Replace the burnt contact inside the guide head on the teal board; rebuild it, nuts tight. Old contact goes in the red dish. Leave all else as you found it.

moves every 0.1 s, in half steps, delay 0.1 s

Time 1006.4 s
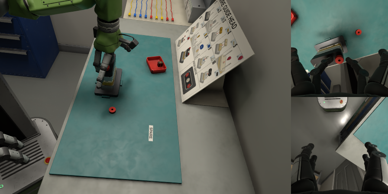C551 R434597279500600500580500560126t518426647i518574647m482574647r482426647e363550305 L484611372499600500460500408126t519598631i518396628m482474649r482526649e409562381

L498498500m500508501
Lm500512500
Lm500515499
Lm500512498r500499500
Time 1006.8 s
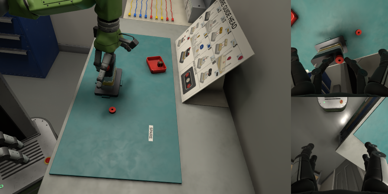C551 R434597279500600500580500560126t518426647i518574647m482574647r482426647e363550305 L484610373499600500460500408126t519598631i518396628m482479651r482522649e409562381

Lm500508497
Lm500503496
Lm500497497
Lm500494497r500499500
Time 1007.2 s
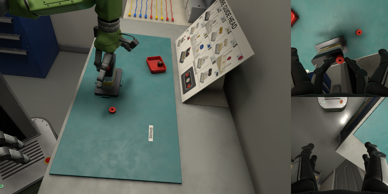C551 R434597279500600500580500560126t518426647i518574647m482574647r482426647e363550305 L484611373499600500460500408126t519598631i518396628m482483650r482522649e409562381

Lm500492499
Lm500493501
Lm500498501r500501499
Lm500502500r500501498
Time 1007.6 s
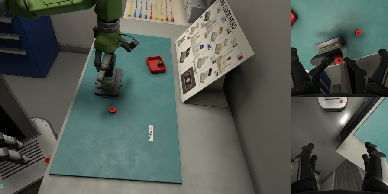C551 R434597279500600500580500559126t518426647i518574647m482574647r482426647e363550305 L484611372499600500460500408126t519598631i518396628m482476648r482521649e409562381

L498496500r500502498
L498478500m500502499
L496458498500496500500
L495452495500472500500m500500499e508490497
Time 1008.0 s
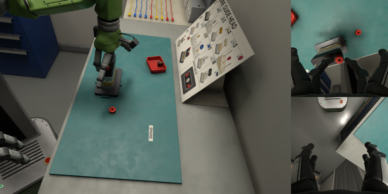C551 R434597279500600500580500560126t518426647i518574647m482574647r482426647e363550305 L484609372499600500460500408126t519598631i518396628m482477648r482522647e409561381

L497460488500444500500e514500496
L497480478500418500500
L499502470500402500500r500500499
L498522466500394502500
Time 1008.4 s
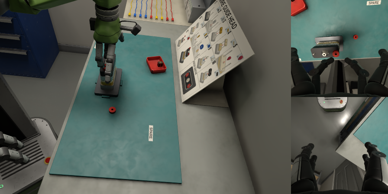C551 R434597279500600500580500559126t518426647i518574647m482574647r482426647e363550305 L484601370500600500496500400126t519598631i518396628m482477647r482523647e410560381

L498532468500394502500e503520492
L497538470500394500500
L495540472500392500500
L495540472500392500500
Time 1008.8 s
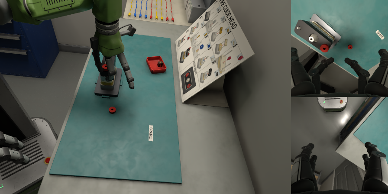C551 R434597279500600500580500560126t518426647i518574647m482574647r482426647e363550305 L484608363499600500567501426126t519598631i518396628m482477647r482523646e412566379

L497538474500392500500
L497540476500392498500
L497542478500394498500
L497542476500394500500
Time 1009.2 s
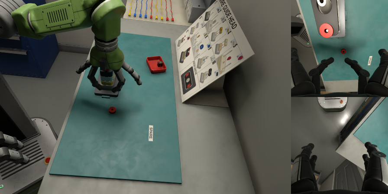C551 R434597279500600500580500560126t518426647i518574647m482574647r482426647e363550305 L484617357499600500600501496126t519598631i518396628m482477647r482523646e413575377

L497540478500396500500
L498540482500414500500
L496538484500438500500
L497524490500466500500
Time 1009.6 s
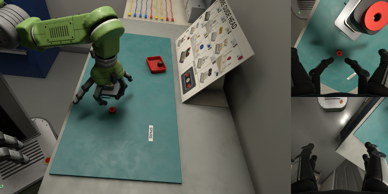C551 R434597279500600500580500560126t518426647i518574647m482574647r482426647e363550305 L484626353499600500578501563126t519598631i518396628m482477647r482523646e413583376

hold
hold
hold
hold
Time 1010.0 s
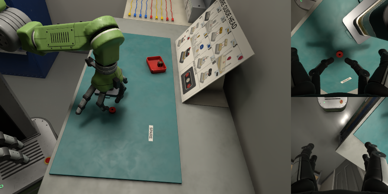C551 R434597279500600500580500560126t518426647i518574647m482574647r482426647e363550305 L484629351499600500568501574126t519598631i518396628m482477647r482523646e413584376

L496516502
L496534502
L496538500
L498532500
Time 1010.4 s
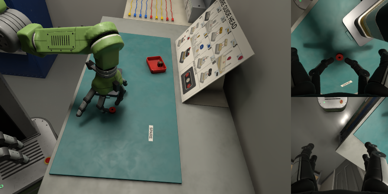C551 R434597279500600500580500560126t518426647i518574647m482574647r482426647e363550305 L484634352499600500568501573126t519598631i518396628m482477647r482523646e412585376

L496518500
hold
hold
L498498500
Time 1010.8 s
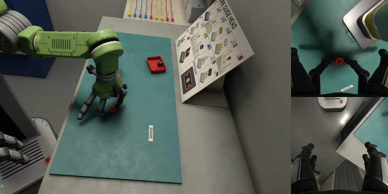C551 R434597279500600500580500560126t518426647i518574647m482574647r482426647e363550305 L484638352499600500568501573126t519598631i518396628m482477647r482523646e412586376

Lm500510500r500490500
hold
Lm500510500r500491500
Lm500512499r500489499
Lm500513498r500488499
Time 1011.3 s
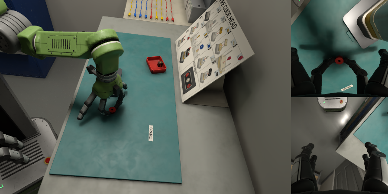C551 R434597279500600500580500560126t518426647i518574647m482574647r482426647e363550305 L484638352499600500568501573126t519598631i518396628m482482648r482518648e412586376

Lm500513497r500487498
hold
hold
hold
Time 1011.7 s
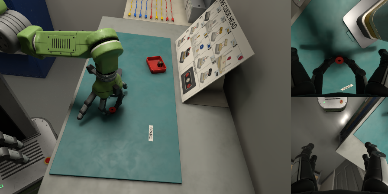C551 R434597279500600500580500560126t518426647i518574647m482574647r482426647e363550305 L484637352499600500568501573126t519598631i518396628m482483649r482518650e412586376

hold
L497470506
L498440514
L499418526500498500500
L498414536500492500500
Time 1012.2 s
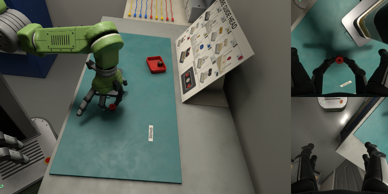C551 R434597279500600500580500560126t518426647i518574647m482574647r482426647e363550305 L484632353499600500568501573126t519598631i518396628m482483649r482518650e412585376

L497420541500466500500
L497430541500436502500
L498438538500408502500
L499440540502390502500
